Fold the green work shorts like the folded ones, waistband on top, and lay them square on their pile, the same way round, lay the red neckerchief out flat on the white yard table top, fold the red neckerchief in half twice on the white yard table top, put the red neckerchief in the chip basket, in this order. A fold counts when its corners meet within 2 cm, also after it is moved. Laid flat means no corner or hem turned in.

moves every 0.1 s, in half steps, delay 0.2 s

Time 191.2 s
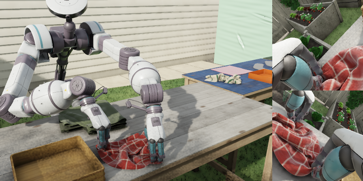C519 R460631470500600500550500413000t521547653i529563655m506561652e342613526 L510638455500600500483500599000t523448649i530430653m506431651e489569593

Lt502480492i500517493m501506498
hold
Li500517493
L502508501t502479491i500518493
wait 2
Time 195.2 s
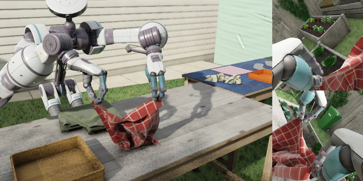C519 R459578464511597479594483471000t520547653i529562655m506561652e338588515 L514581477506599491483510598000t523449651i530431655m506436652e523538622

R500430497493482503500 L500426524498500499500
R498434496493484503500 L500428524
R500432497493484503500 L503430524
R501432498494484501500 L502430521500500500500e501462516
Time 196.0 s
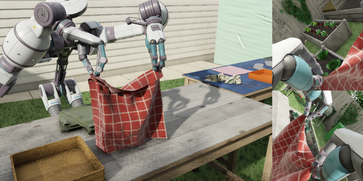C519 R460550463515595473599484496000t520547653i529562655m506561652e346572511 L515552487507599489483512598000t523449651i530431655m506436652e526525630

R501442498494486501500 L500438517
R501454498496490502500 L500452514500500500500
R501464498497492500500 L500464510
R498478499 L500478507
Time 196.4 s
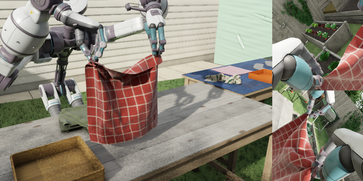C519 R459538462516594471599485506000t520547653i529562655m506561652e351564510 L515539491507599489483512598000t523449651i530431655m506436652e525519633

hold
hold
hold
hold
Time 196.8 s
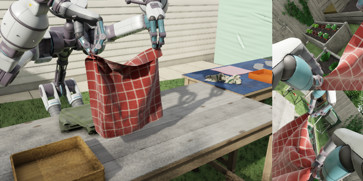C519 R459532462517594470598485510000t520547653i529562655m506561652e353560510 L515533493507599488483513598000t523449651i530431655m506436652e525517633

hold
hold
hold
hold
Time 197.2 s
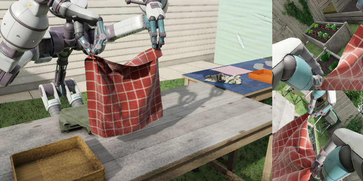C519 R459532462517594470598485510000t520547653i529562655m506561652e353560510 L515533492507599488483513598000t523449651i530431655m506436652e525517633

hold
hold
L500500500498500499500
hold
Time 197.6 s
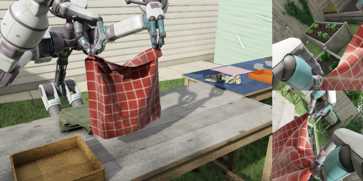C519 R459532462517594470598485510000t520547653i529562655m506561652e353560510 L515533492507599488483513598000t523449651i530431655m506436652e525517633

hold
hold
hold
hold
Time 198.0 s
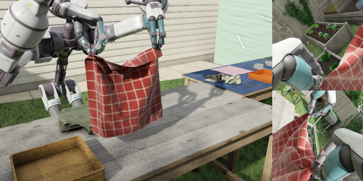C519 R459532462517594470598485510000t520547653i529562655m506561652e353560510 L515533492507599488483513598000t523449651i530431655m506436652e525517634

hold
hold
hold
hold
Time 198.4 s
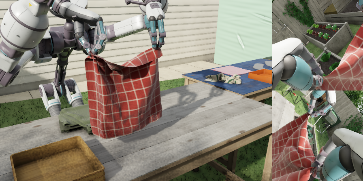C519 R459532462517594470598485510000t520547653i529562655m506561652e353560510 L515533492507599488483513598000t523449651i530431655m506436652e525517634

R500494500 L503494502
R498486499 L507488505
R497476498499498502500 L511480505e498484506
R497470498 L513476506
R497470498 L511474508
R497478498 L511480508
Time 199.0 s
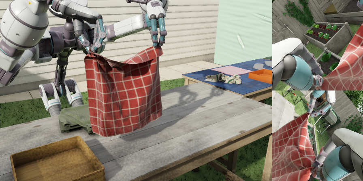C519 R459530462517594470598486511000t520547653i529562655m506561652e354559509 L516532493507599488483513598000t523449651i530431655m506436652e525516634

R497482498 L509486504
R497486498 L508490503
hold
hold
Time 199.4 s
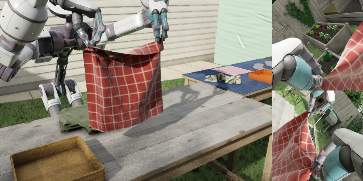C519 R459525462517594470598486511000t520547653i529562655m506561652e355555509 L519527494507599488483513598000t523449651i530431655m506436652e525514635

L500500500
hold
hold
hold
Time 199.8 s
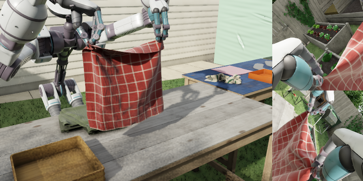C519 R458524461517594470598486511000t520547653i529562655m506561652e355554509 L519527495507599488483513598000t523449651i530431655m506436652e525513635

hold
hold
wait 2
Re484488498
Re468472497
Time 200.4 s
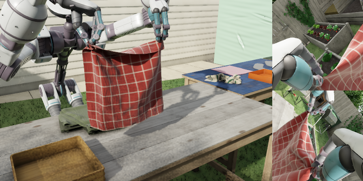C519 R458524461517594470598486511000t520547653i529562655m506561652e355554509 L519527494507599488483513598000t523449651i530431655m506436652e525513635

Re453456496
Re452452498
Re453456501
Re457452502
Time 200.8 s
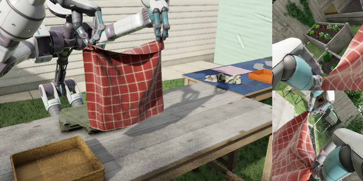C519 R458524461516594470598487511000t520547653i529562655m506561652e350549509 L519527494507599488483513598000t523449651i530431655m506436652e525513635

Re458452504 Le500502500
Re460452504
Re464450506 Le500500500
R498500499e467450508
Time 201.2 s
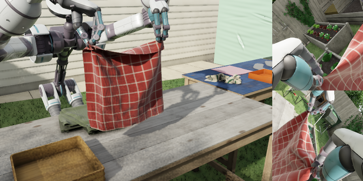C519 R458524461516594470598487511000t520547653i529562655m506561652e341540509 L519527494507599488483513598000t523449651i530431655m506436652e525514635

Re471452509
Re472450512
Re474450513
Re475448514
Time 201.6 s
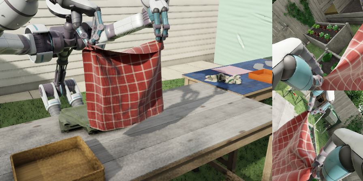C519 R458524461516594470598486511000t520547653i529562655m506561652e335530511 L519527495507599488483513598000t523449651i530431655m506436652e525514635

R499500502e481452513
Re482456514
hold
hold
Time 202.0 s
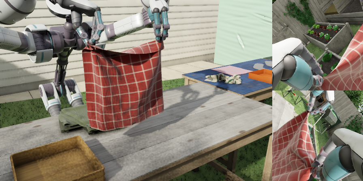C519 R458524461516594470598486511000t520547653i529562655m506561652e330520514 L519527495507599488483513598000t523449651i530431655m506436652e525514635

hold
hold
hold
hold
hold
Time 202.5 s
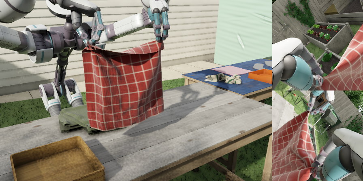C519 R458524461517594470598486511000t520547653i529562655m506561652e329517515 L519527494507599488483513598000t523449651i530431655m506436652e525514635

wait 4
B500502500
B499504499
B499508498
B498512497
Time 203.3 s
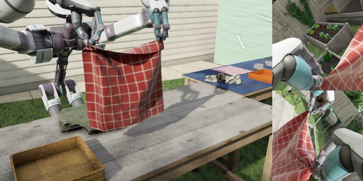C519 R458524461517594470598486511000t520547653i529562655m506561652e329517515 L519527495507599488483513598000t523449651i530431655m506436652e525514635

B498517497
B497520496
B496523495
B496526494
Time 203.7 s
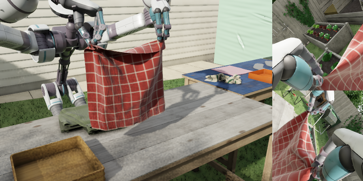C519 R460524465517594470598486510000t520547653i529562655m506561652e331517518 L521527497507599488484513598000t523449651i530431655m506436652e528514637

B496529494
B496531493
B495534492
B494536492
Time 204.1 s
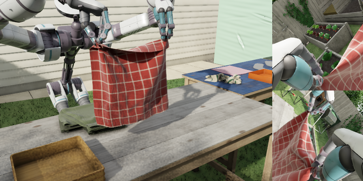C519 R464524471516594470599486509000t520547653i529562655m506561652e336517526 L526527503507599488486513598000t523449651i530431655m506436652e534514642

B494538492
B494540492
B494541491
B494542491
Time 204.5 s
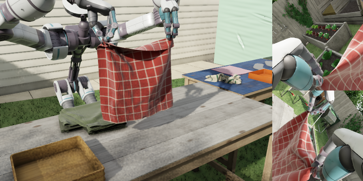C519 R470524480515594469599486506000t520547653i529562655m506561652e342517538 L532527510507599487488513598000t523449651i530431655m506436652e543514649

B494542491
B494543490
B494542490
B494542491
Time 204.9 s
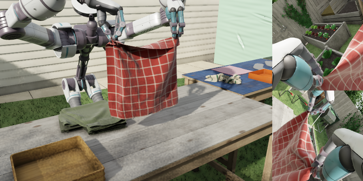C519 R477524490515594469599486504000t520547653i529562655m506561652e351517551 L540527518506599487490513599000t523449651i530431655m506436652e554514657

B494541492
B494540491
L500500500 B494538491
B495536492
